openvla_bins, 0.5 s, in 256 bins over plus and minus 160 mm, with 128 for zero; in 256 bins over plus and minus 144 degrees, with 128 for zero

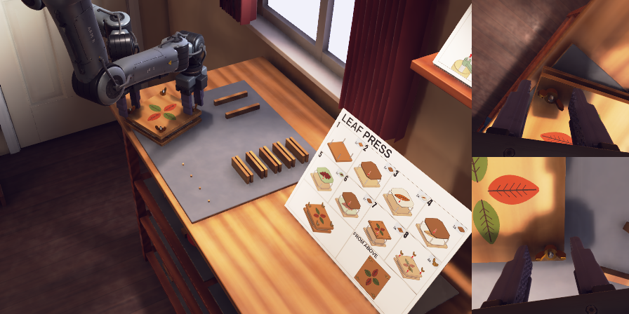R -130 -156 1649, 0 76 65, 53 -55 64, 46. L -322 -148 1639, -1 76 65, 54 -54 65, 46. Base. Camera 1024, 1 -76 -65

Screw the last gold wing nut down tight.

129 128 127 128 88 93 125 128 128 127 128 87 93 124 128 128 128
